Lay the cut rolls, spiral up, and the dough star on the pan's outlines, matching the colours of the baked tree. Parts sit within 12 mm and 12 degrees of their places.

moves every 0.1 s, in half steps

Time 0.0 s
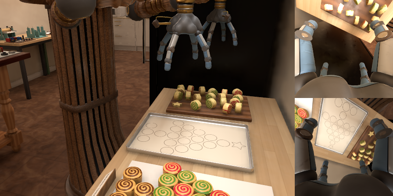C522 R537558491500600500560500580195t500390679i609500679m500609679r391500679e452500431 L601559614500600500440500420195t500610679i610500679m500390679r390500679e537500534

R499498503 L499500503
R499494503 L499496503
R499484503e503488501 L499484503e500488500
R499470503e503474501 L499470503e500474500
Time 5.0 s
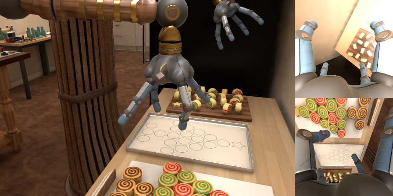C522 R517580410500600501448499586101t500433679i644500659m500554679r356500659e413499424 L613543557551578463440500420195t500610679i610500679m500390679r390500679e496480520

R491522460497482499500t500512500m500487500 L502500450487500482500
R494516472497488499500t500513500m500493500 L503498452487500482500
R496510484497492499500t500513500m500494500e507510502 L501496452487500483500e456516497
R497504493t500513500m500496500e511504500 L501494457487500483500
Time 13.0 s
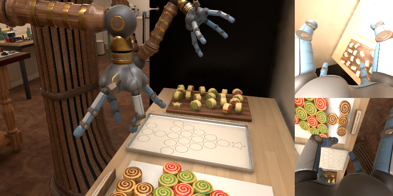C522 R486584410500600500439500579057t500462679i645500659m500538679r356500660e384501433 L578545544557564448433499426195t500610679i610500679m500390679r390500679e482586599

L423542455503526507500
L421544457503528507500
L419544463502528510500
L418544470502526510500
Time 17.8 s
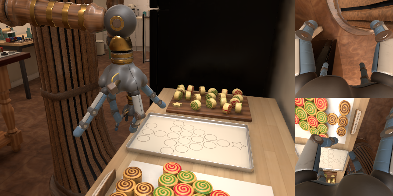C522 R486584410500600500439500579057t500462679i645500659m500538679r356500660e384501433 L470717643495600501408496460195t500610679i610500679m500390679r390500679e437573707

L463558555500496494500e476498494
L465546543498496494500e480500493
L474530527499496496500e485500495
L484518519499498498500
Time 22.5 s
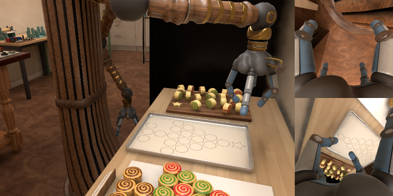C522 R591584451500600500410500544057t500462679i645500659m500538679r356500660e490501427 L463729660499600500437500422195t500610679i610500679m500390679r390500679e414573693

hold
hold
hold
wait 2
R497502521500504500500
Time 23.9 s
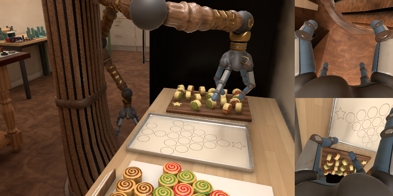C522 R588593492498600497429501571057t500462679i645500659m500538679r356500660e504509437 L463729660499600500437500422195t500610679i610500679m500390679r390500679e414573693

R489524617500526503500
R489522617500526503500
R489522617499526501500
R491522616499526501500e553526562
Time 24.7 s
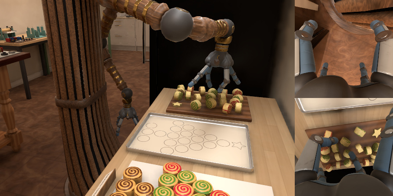C522 R585604544492600497463500593057t500462679i645500659m500538679r356500660e527522465 L463729660499600500437500422195t500610679i610500679m500390679r390500679e414573693

R491524616500526500500e539532583
R491522613500526500500e535530584
R491522613501526501500e532526587
R490522606501524501500e527524584
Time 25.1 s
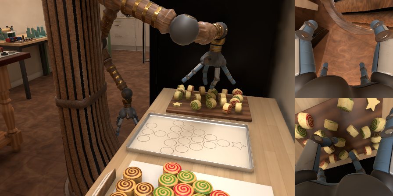C522 R583610570490599498483501599057t500462679i645500659m500538679r356500660e535528484 L463729660499600500437500422195t500610679i610500679m500390679r390500679e414573693

R490520597501522501500e521520578
R493516582501518501500
R492512566500514500500
R493508546501510499500
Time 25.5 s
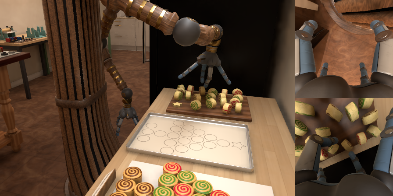C522 R582614589488599499498501600057t500462679i645500659m500538679r356500660e539532500 L463729660499600500437500422195t500610679i610500679m500390679r390500679e414573693

R495506531501508499500
R496504520501506499500
R497500511
R497500505
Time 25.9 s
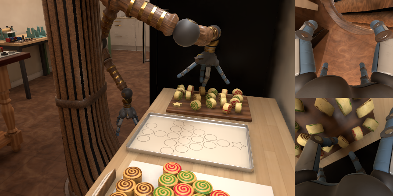C522 R582615595488599500502501600057t500462679i645500659m500538679r356500660e540533505 L463729660499600500437500422195t500610679i610500679m500390679r390500679e414573693

hold
R499498499
hold
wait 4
R496498498
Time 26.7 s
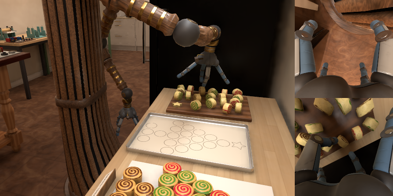C522 R582615595488599500502500600057t500462679i645500659m500538679r356500660e540533505 L463729660499600500437500422195t500610679i610500679m500390679r390500679e414573693

R495496497
hold
hold
hold
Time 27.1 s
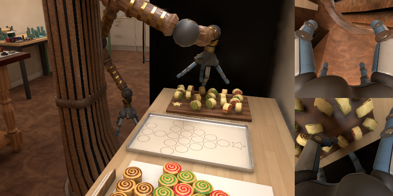C522 R581615595488599500502500600057t500462679i645500659m500538679r356500660e540533504 L463729660499600500437500422195t500610679i610500679m500390679r390500679e414573693

R497514500501500501500
R496530498
R493540498e494512505
R493542498
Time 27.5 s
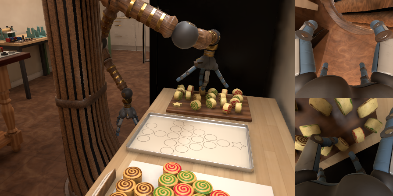C522 R581622595487599500502500600057t500462679i645500659m500538679r356500660e539535505 L463729660499600500437500422195t500610679i610500679m500390679r390500679e414573693

R493536498
R493526498
R496514498
R497506497
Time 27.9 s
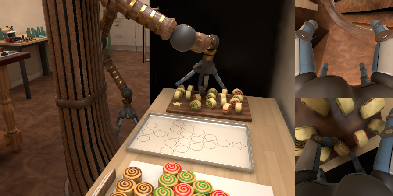C522 R580627595487599500502500600057t500461679i645500659m500538679r356500660e537538506 L463729660499600500437500422195t500610679i610500679m500390679r390500679e414573693

R497502497
hold
R497498500
hold
Rt500503500m500497500r498500498
Rt500505500m500495500
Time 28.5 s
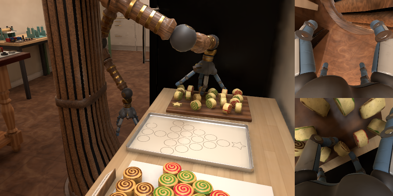C522 R580628595487599500502500600057t500462679i645500659m500538679r357500660e537538506 L463729660499600500437500422195t500610679i610500679m500390679r390500679e414573693

Rt500505500m500495500
Rt500505500m500495500r497500497
Rt500501500m500499500
Rt500503499i499500500m500495498r498500498
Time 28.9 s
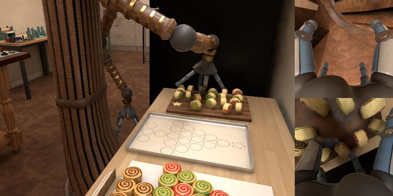C522 R580627595487599500502500600049t500466679i645500659m500535679r358500661e537538506 L463729660499600500437500422195t500610679i610500679m500390679r390500679e414573693

R499498499t500503498i497500502r501500500
R499492499t500505498i496500503m500494498r502500501
R499482499i498500501r502500501
R499476499t500504499i501500499r499500499
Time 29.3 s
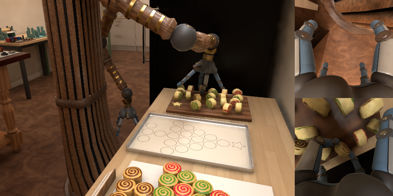C522 R580625595488599500502500600047t500467679i635500667m500534679r365500667e538538506 L463729660499600500437500422195t500610679i610500679m500390679r390500679e414573693

R499476499t500503499r497500498
R499484499
hold
hold
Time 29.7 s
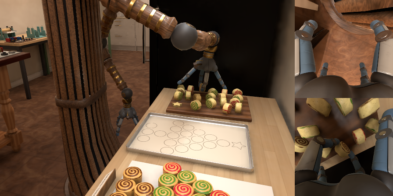C522 R580623595488599500502500600046t500467679i634500667m500533679r362500665e538537505 L463729660499600500437500422195t500610679i610500679m500390679r390500679e414573693

R499480499
R495458494500502500500i504500497e508482488
R478442479500518500500e501482462
R458438459500536500500m500496499r499500499
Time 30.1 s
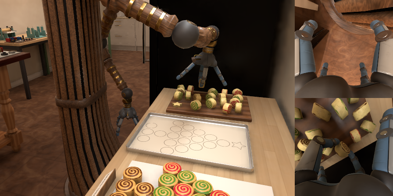C522 R578613592488599501512500599046t500467679i636500666m500533679r362500665e538534501 L463729660499600500437499422195t500610679i610500679m500390679r390500679e414573693

R441456437501554501500i504500497
R425480419501570504500
R417494413501576504500t500502499e419550398
R415498415500576503500r496500497e409550402
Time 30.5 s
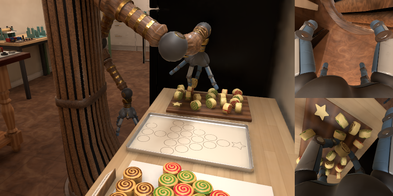C522 R562609575490599509561499580046t500467679i639500664m500533679r364500666e525542479 L463729660499600500437500422195t500610679i610500679m500390679r390500679e414573693

R419500419500574503500e409538407
R421500423501572504500e405532416
R426500427501568504500
R427500428500564503500
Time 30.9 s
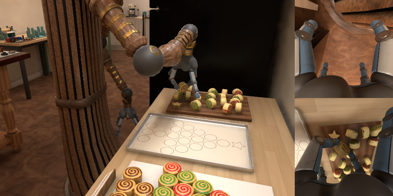C522 R545609559495599514593499537046t500467679i639500664m500533679r360500663e502551460 L463729660499600500437500422195t500610679i610500679m500390679r390500679e414573693

R430506431500562503500
R434514433500560503500
R441526437500552503500e387526464
R463558450500532503500e412516474
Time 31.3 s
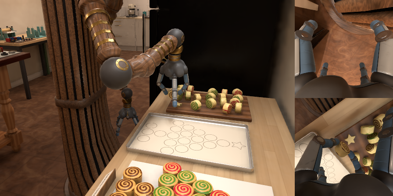C522 R532614545501599516600499496046t500467679i639500664m500533679r360500663e475559450 L463729660499600500437500422195t500610679i610500679m500390679r390500679e414573693

R484584461499512501500e437510484
R494570454e453496480
R495540443e458484471
R495524443e461480471
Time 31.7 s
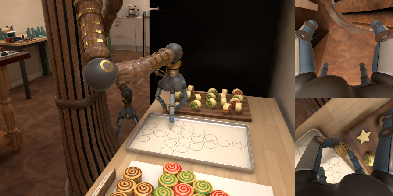C522 R531627533501599516600500493046t500467679i639500664m500533679r360500663e463558445 L463729660499600500437500422195t500610679i610500679m500390679r390500679e414573693

R493516447e466480474
R493502447
R493488444
R485476441500494500500
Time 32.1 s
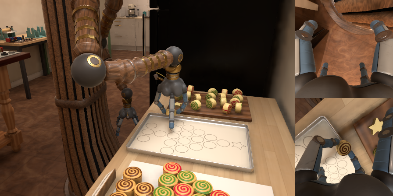C522 R530627521501599516600500494046t500467679i639500664m500533679r360500663e455553439 L463729660499600500437500422195t500610679i610500679m500390679r390500679e414573693

R474470438497482500500
R448476436492462500500
R421488436487442498500
R410496436486432496500
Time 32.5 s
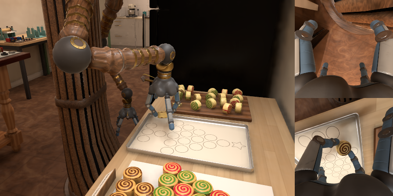C522 R516623506499600509596499528046t500467679i639500664m500533679r360500663e447538428 L463729660499600500437500422195t500610679i610500679m500390679r390500679e414573693

R409498437486430496500
R415502444489438497500
R429508454492448497500
R458524474493468498500
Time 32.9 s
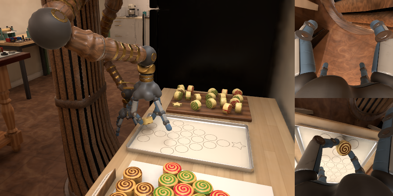C522 R499626494501600500573499568046t500467679i639500664m500533679r360500663e437518420 L463729660500600500437500422195t500610679i610500679m500390679r390500679e414573693

R485536489497488500500
R503534492
R512522489
R510514493
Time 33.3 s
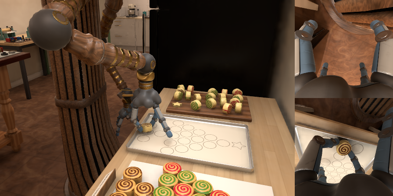C522 R501632492500600500573500569046t500467679i639500664m500533679r360500663e438520420 L463729660499600500437500422195t500610679i610500679m500390679r390500679e414573693

R506508497
R501502499
hold
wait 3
R500500503
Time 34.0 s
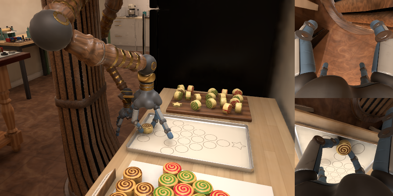C522 R501633491500600500573500569046t500467679i639500664m500532679r360500663e438520420 L463729660499600500437500422195t500610679i610500679m500390679r390500679e414573693

R501500504
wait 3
Rt500501500m500498499
R500498503t500501500m500499500
R500496503t500499500m500501500
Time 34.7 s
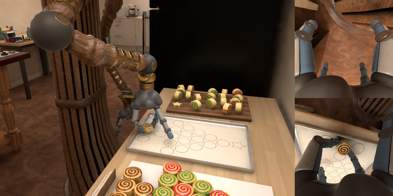C522 R501633492500600500573500569047t500466679i639500664m500532679r360500663e438520420 L463729660499600500437500422195t500610679i610500679m500390679r390500679e414573693

R500494503t500498499m500502500
R499478501t500497500m500503500
R501458504t500497500m500503500
R513432515499498501500
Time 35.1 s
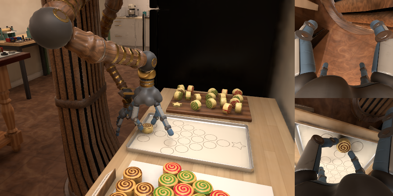C522 R501628492501600500573499568052t500464679i639500664m500535679r360500663e438518420 L463729660499600500437500422195t500610679i610500679m500390679r390500679e414573693

R531416529497496503500t500499500i503500497m500502500r497500497
R557430551496494504500i505500496r496500496
R578452569493490504500i505500495r495500495
R589476579493488504500i505500496r495500496e659526537
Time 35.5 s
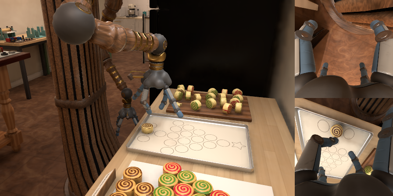C522 R513613502498600497569503572055t500463679i640500663m500537679r361500663e459516421 L463729660500600500437500422195t500610679i610500679m500390679r390500679e414573693

R590492583494490505500i505500496e659526551
R590498583493490504500e649528565
R589498581491488502500i504500496r495500496
R586498581493488504500
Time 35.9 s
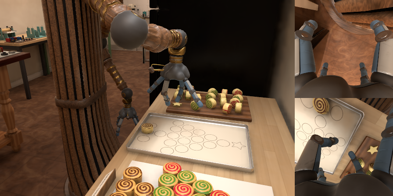C522 R534612519495599491563510577055t500463679i644500659m500537679r356500660e492522434 L463729660499600500437500422195t500610679i610500679m500390679r390500679e414573693

R586498581494490503500
R589500581493490501500
R591500580493490501500e603498593
R589498578493488501500e595490597
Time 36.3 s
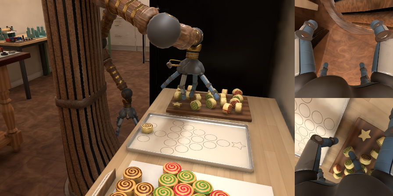C522 R554612537492599485556517581055t500463679i646500658m500537679r354500657e517524455 L463729660499600500437500422195t500610679i610500679m500390679r390500679e414573693

R589498579493488501500e584492599
R586500578494488500500e575492605
R586500578493490498500e569490610
R588498577492490500500e562488614
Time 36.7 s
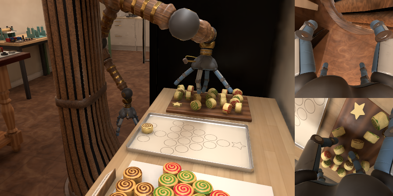C522 R574612555492597478549523584055t500463679i646500658m500537679r354500657e535522479 L463729660499600500437500422195t500610679i610500679m500390679r390500679e414573693

R588498577492488500500e554486618
R589498576493488498500e546484620
R589498576493488498500e536482624
R585498571493490498500e527486629
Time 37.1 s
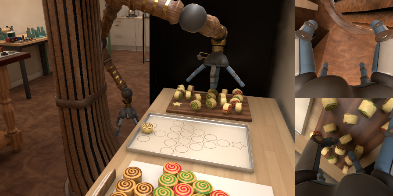C522 R594612572491595471540530587055t500463679i646500658m500537679r354500657e546518507 L463729660499600500437500422195t500610679i610500679m500390679r390500679e414573693

R577498565495490497500e517490624
R564498553495490497500e507488607
R553498541497492497500
R539498529497494497500
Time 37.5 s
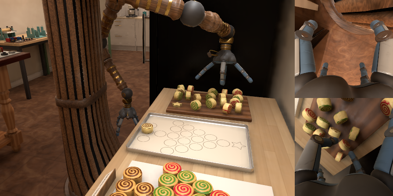C522 R609612586492594467534534588055t500463679i646500658m500537679r354500657e548516533 L463729660499600500437500422195t500610679i610500679m500390679r390500679e414573693

R530498519
R519498510499498496500
R511498503
hold
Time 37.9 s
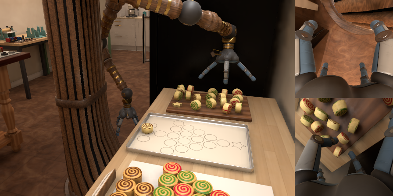C522 R614612589494594466533534588055t500463679i646500658m500537679r354500657e548516542 L463729660499600500437500422195t500610679i610500679m500390679r390500679e414573693

hold
hold
hold
hold
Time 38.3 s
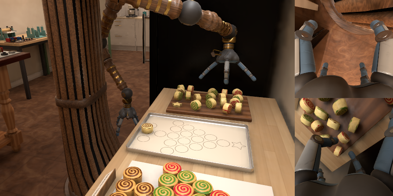C522 R614612589494594466533534588055t500463679i646500658m500537679r354500657e548516542 L463729660499600500437500422195t500610679i610500679m500390679r390500679e414573693

R496496496
hold
hold
hold
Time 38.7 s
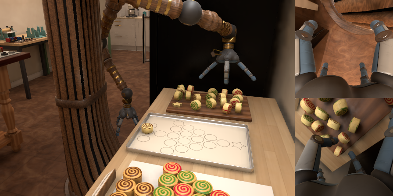C522 R614612589494594466533534588055t500463679i646500658m500537679r354500657e548516541 L463729660499600500437500422195t500610679i610500679m500390679r390500679e414573693

R496516490t500499500m500502500
R495536483500498500500
R496550477
R494554476t500499500
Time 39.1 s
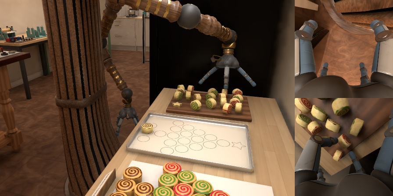C522 R614621585494594466532534588057t500462679i646500658m500539679r354500657e547520541 L463729660499600500437500422195t500610679i610500679m500390679r390500679e414573693

R493546480
R494534484
R498520491
R496510496
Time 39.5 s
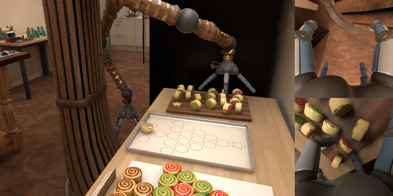C522 R613628583494594466533534588058t500461679i646500658m500539679r354500657e545525541 L463729660499600500437500422195t500610679i610500679m500390679r390500679e414573693

hold
hold
Rt500503500m500497500
Rt500505500m500495500
Rt500505500m500495500
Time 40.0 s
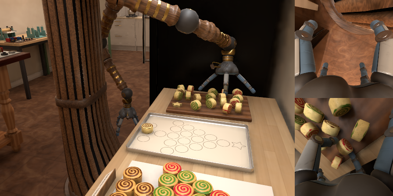C522 R613628583495594466533534588052t500464679i646500658m500536679r354500657e545525540 L463729660499600500437500422195t500610679i610500679m500390679r390500679e414573693

Rt500506500m500494500
Rt500501500m500498500
Rt500503499i498500502m500495498r503500502
Rt500503498i494500505m500495497r506500505
R497492500t500505498i493500506m500493497r508500506e504490507
